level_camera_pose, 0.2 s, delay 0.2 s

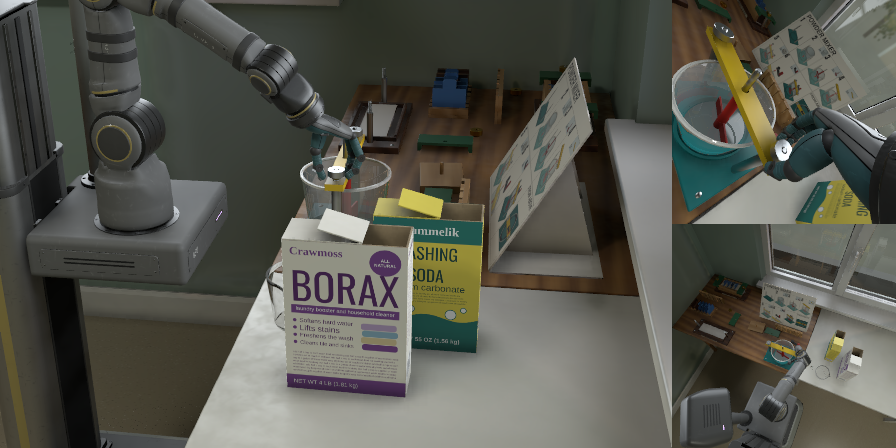R -11 647 1595, -2 100 0, 96 2 28, 30, tips 12 18 105, 18 60 105, 4 61 105. Base. Camera 821, -1 42 91, 100 1 0
R497662649498600500596502528030t500500500i500500500m500500500 B500500500

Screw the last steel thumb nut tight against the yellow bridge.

R497661648500600499521501598030
